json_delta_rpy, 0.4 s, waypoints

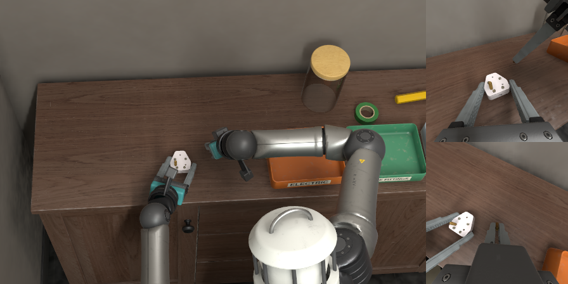R 470 -332 45, 50 -18 -85, -33 -94 0, 7. L 500 -248 16, 37 -80 -47, -91 -42 0, 55. Camera -55 369 1631, 29 -39 -87, -76 -65 4

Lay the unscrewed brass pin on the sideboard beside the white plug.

{"right": {"position": {"x": -2.8, "y": -3.8, "z": -14.9}, "rotation": {"roll": -0.2, "pitch": -2.4, "yaw": 0.1}, "grip": 0.00}, "left": {"position": {"x": 0.0, "y": 0.2, "z": -0.1}, "grip": 0.56}}
